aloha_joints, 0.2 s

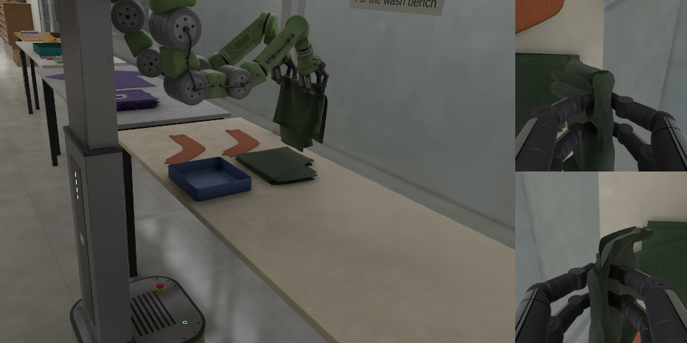R joints -5 12 66 51 133 126 -40, 666 -154 1129, 47 0 -88, -88 0 -47, 2, tips 19 -10 144, 18 8 143, -18 9 143, -18 -11 145. L joints -20 25 44 62 122 132 -33, 666 28 1127, 47 0 -88, 88 0 47, 1, tips 18 10 144, 18 -7 143, -18 -8 143, -18 9 144. Torso joints 769. Base. Camera -434 -1394 1459, 53 76 -38, 83 -55 6
[-0.350, 0.438, 0.773, 1.081, 2.127, 2.307, -0.572, 0.01, 0.018, 0.010, 0.144, 0.018, -0.007, 0.143, -0.018, -0.008, 0.143, -0.018, 0.009, 0.144, -0.092, 0.205, 1.148, 0.898, 2.328, 2.195, -0.703, 0.02, 0.019, -0.010, 0.144, 0.018, 0.008, 0.143, -0.018, 0.009, 0.143, -0.018, -0.011, 0.145, 0.769, 0.000, 0.000, 0.000]

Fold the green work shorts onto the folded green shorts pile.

[-0.344, 0.481, 0.734, 1.061, 2.154, 2.266, -0.548, 0.00, 0.018, -0.017, 0.126, 0.018, 0.029, 0.116, -0.018, 0.030, 0.115, -0.018, -0.031, 0.115, -0.089, 0.251, 1.108, 0.878, 2.350, 2.163, -0.684, 0.00, 0.019, 0.017, 0.127, 0.018, -0.029, 0.116, -0.018, -0.029, 0.116, -0.018, 0.029, 0.115, 0.769, 0.000, 0.000, 0.000]
